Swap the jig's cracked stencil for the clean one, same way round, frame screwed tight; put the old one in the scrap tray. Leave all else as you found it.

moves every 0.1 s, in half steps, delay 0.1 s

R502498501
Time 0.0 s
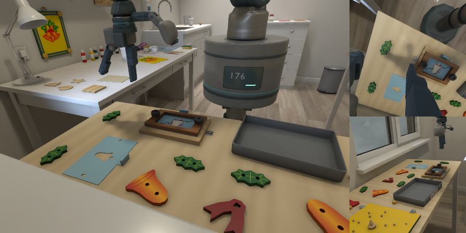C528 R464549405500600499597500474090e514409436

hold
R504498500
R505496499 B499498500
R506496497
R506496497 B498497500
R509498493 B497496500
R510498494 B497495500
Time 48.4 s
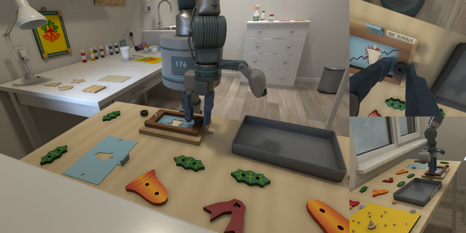C528 R521578382500600500592500461038e520436438

R486498492498616499500
R484498495497616501500
R482496499499616502500
R483496502499616502500
R482498503499616502500
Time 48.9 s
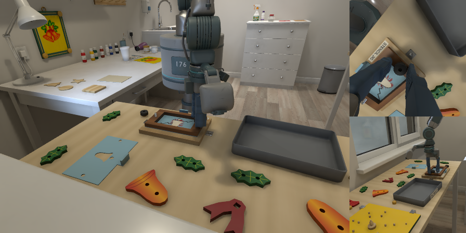C528 R518578380501600500511500401038e518437438

R483498509499616502500
R484498511499612502500
R488496512499592502500
R494496510500568500493
R500496507500536500500
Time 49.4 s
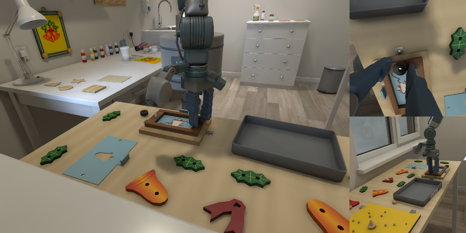C528 R514578381500600499419500441038e516436438

R503498506500512500487
hold
hold
hold
R499498502500496500495
R501498498500476500500
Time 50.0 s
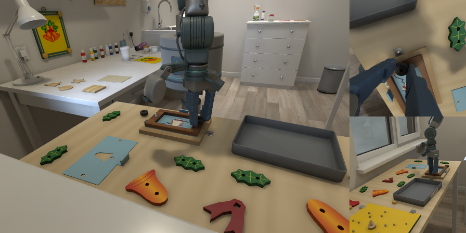C528 R514578382500600500414500449029e516436438

R504498498500452500500
R507498495500420500500
R510498494500398500500
R512498495501386498500
R513498498499384497500
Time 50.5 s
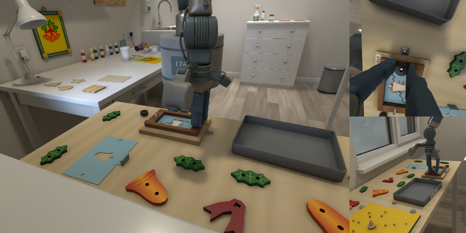C528 R516578381499600500461500408029e517436438

R513498501499384497500
R514498504501384498500
R512496507501384498500
R511496509501384498500
R509496512501384498500
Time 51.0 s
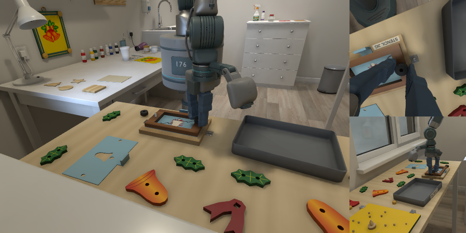C528 R520578381500600499561500421029e519436438

R508496514501384498500
R504496516503384499500
R502496517503384499500
R498496515503384499500
R495496516503384499500
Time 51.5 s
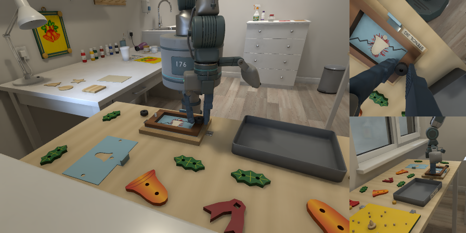C528 R521578385500600499599500514029e520434439

R492498514503384499500
R490498513503384499500
R488498509502384501500
R486496508502384501500
R485496505500384500500
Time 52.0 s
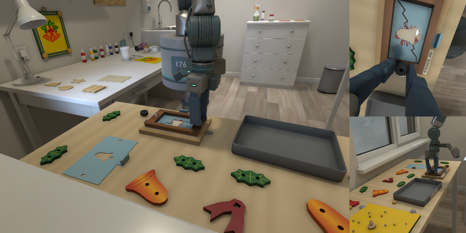C528 R519578387500600500537500593029e519433440

R485496503500384500500
R485496498500384500500
R486496496499388502500
R489498496499406502500
R493498496499432502500
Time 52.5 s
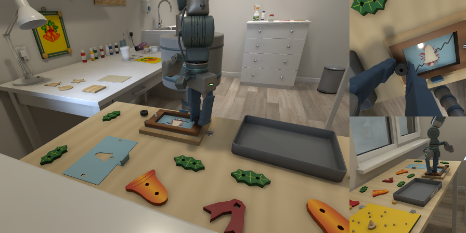C528 R515578387500600500440500580029e517433440

R497498498499464502500
hold
hold
R499498502500500500510
R499498502500500500509
hold
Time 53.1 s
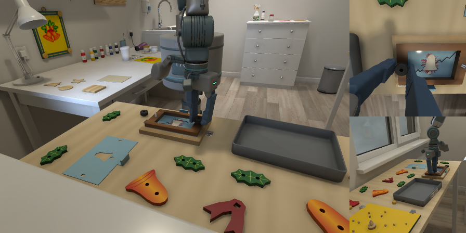C528 R515578386500600500423500564029e516434440

hold
R501498503500504500500
R500498507500524500500
R503498511500550500500
R507496511499580502500
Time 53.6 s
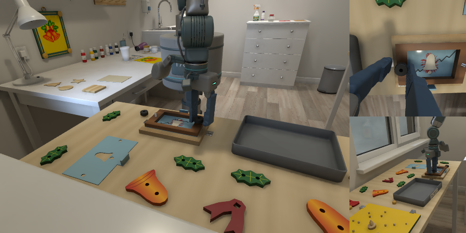C528 R515578387500600500427500569038e516434440

R513496510499602502500
R515496506500614500500
R516498505500616500500
R516498500500616500500
R516498496500616500500
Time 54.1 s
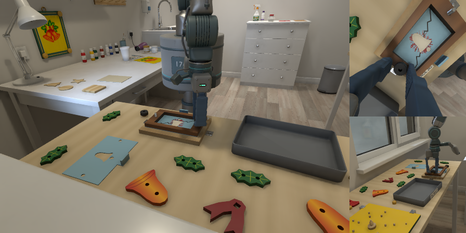C528 R518578388499600501508499600038e518433440

R514496492498618499500
R511498490497616501500
R509498489500616500500
R505498487500616500500
R502496485498616499500
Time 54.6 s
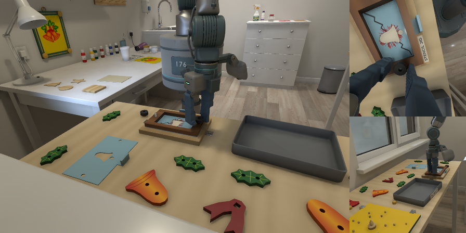C528 R521578386500600500585500552038e520434439

R497496485497616501500
R495496485497616501500
R492498486500616500500
R488498488500616500500
R484498491497616501500
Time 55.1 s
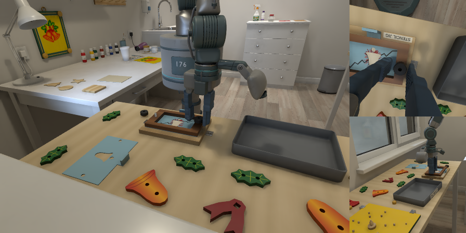C528 R521578382500600501582500442038e520436438

R484496495497616501500
R484496500499616502500
R483498502499616502500
R481498505499616502500
R483498509499616502500
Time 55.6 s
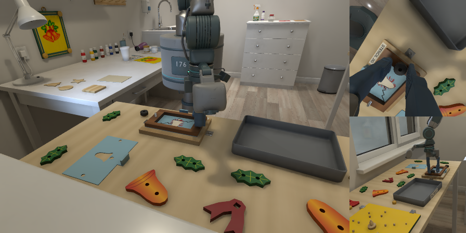C528 R517578380500600500490500401038e518437438

R485496510499612502500
R489498510499592502500
R492498509500568500494
R499498509500536500500
R503496506500512500487
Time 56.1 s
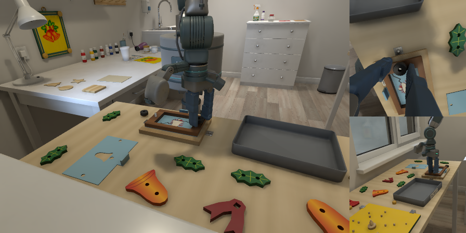C528 R514578382500600500416500445038e516436438

hold
hold
hold
R500496500500496500500
R501496498500476500500
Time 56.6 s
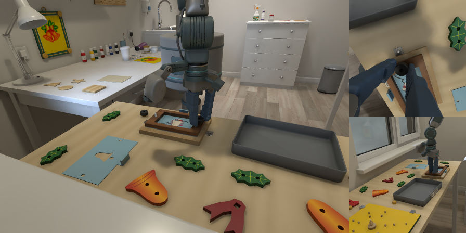C528 R514578382500600500414500450028e516436438

R502496497500450500500
R506496494500420500500
R510496494498398499500
R512496495499386497500
R513496498501384498500
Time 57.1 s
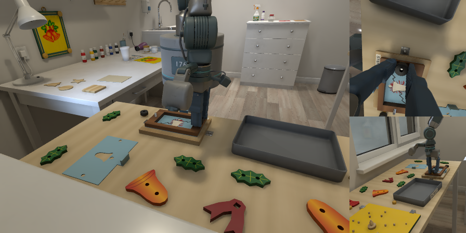C528 R516578381500600500461499408028e517436438

R513496501501384498500
R514496504501384498500
R514496508502384497500
R513496510502384497500
R509496512501384498500
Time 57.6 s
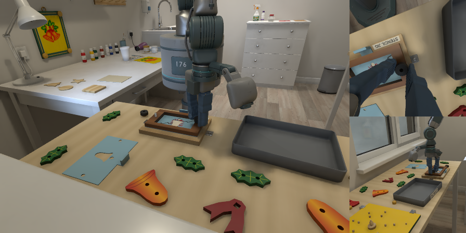C528 R520578381500600500561500421028e519436438

R508496514501384498500
R504496516501384498500
R502496517503384499500
R499496518503384499500
R495496516503384499500
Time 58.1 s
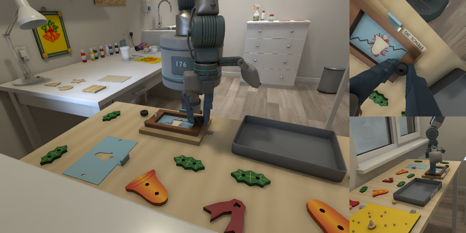C528 R521578384500600500599500514028e520435439

R493496517503384499500
R489496515502384501500
R488496512502384501500
R486496508502384501500
R485496505502384501500
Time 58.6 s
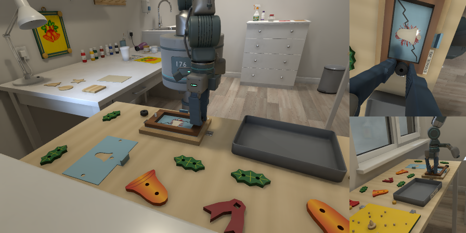C528 R519578387500600500537500593028e519433440

R485496503500384500500
R484496500500384500500
R485496498500388500500
R489496496499408502500
R490496497499432502500
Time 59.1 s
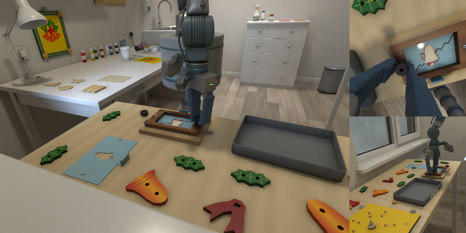C528 R515578387501600501440500580028e517433440

R494496499499464502500
R497496501499488502500
hold
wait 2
R499496502500500500510
hold
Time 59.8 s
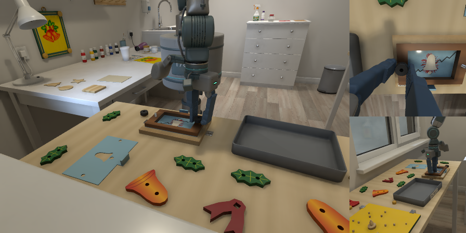C528 R515578386500600500423500564028e516434440

hold
hold
R501498503500504500500
R500498507500524500500
R501498510500550500500
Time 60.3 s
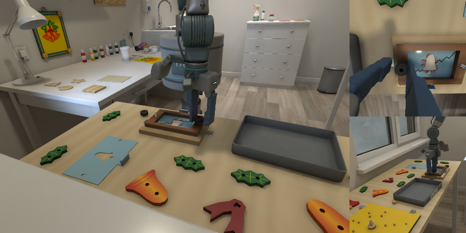C528 R515577386499600500423500564038e516433440

R507496511499580502500
R513496510499602502500
R517496507500614500500
R516498505500616500500
R514498499500616500500
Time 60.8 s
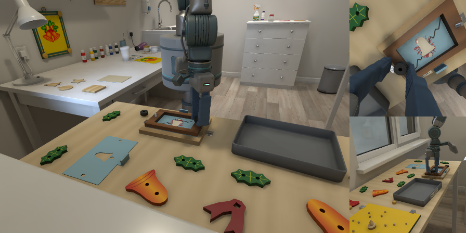C528 R517577388499600500487499599038e518433440

R516498496498616499500
R514498492498616499500
R512498491500616500500
R507496488500616500500
R505496487500616500500
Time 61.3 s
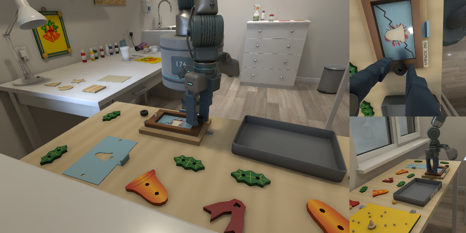C528 R521577387500600501580500561038e520434440

R502498485497616501500
R499498486497616501500
R495498485497616501500
R490496485500616500500
R488496488500616500500
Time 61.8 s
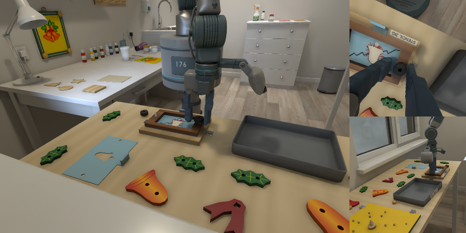C528 R522578383500600500596500471038e520435438

R486496492497616501500
R484498495497616501500
R482498499499616502500
R483498502499616502500
R484498504499616502500
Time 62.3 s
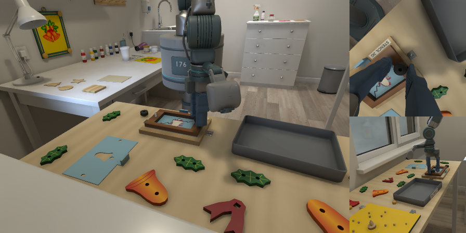C528 R518577380501600500511500401038e518437438

R483496509499616502500
R484496511499612502500
R488498512499592502500
R492498509500568500493
R499496506500536500500
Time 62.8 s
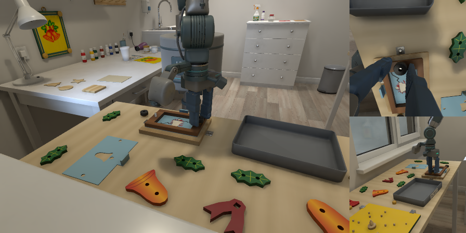C528 R514577381500600499423500436038e516436438

R503496506500512500486
hold
hold
hold
R499498502500496500500
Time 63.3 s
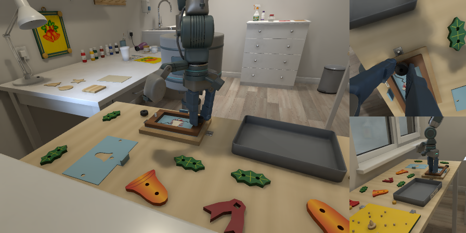C528 R514577382500600500414500450029e516435439

R501498498500476500500
R504498498500452500500
R507496495500420500500
R510496494500398500500
R512496495501386498500
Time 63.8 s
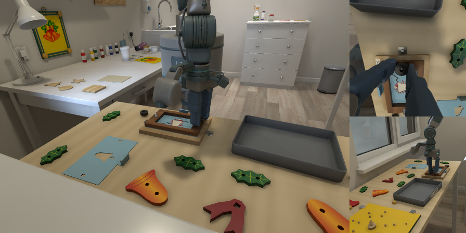C528 R515577381500600500435500424029e517436438

R514496499499384497500
R515496502499384497500
R514496504501384498500
R514496508502384497500
R513496510502384497500
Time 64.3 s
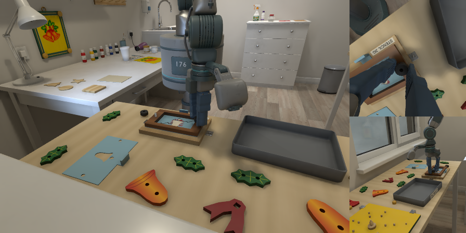C528 R519577381500600499543500410029e519436438

R509496512501384498500
R507496516501384498500
R504496516503384499500
R502496517503384499500
R499496518503384499500
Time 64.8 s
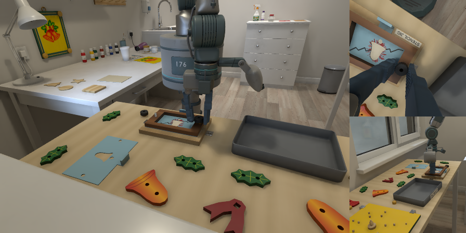C528 R521577384500600500600500493029e520435439

R495496516503384499500
R494496515503384499500
R490496513501384498500
R488496512500384500500
R486496508502384501500
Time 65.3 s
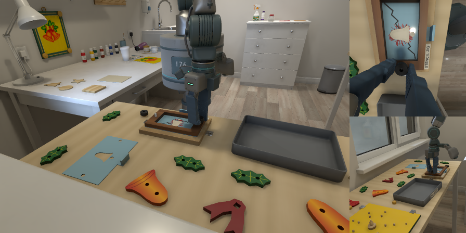C528 R520577387501600500564499577029e519433440

R485494505502384501500
R485496503500384500500
R484496500500384500500
R486496496500388500500
R489494496500408500500
